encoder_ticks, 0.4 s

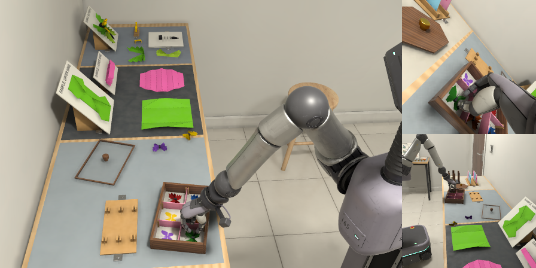R joints 148 -8 -12 127 6 8 20, 455 -226 50, -6 3 -100, 88 -47 -7, 6, tips 13 26 104, 13 52 105, 6 37 62, -8 34 55. Torso joints 672. Base. Camera 727 462 982, -30 -72 -62, -93 36 3
3730,1954,1916,3491,2117,2137,2271,6,13,26,104,13,52,105,6,37,62,-8,34,55,672,0,0,2048

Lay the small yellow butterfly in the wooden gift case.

3809,1947,1913,3492,2109,2059,2262,6,13,26,104,13,52,105,6,37,62,-8,34,55,672,0,0,2048
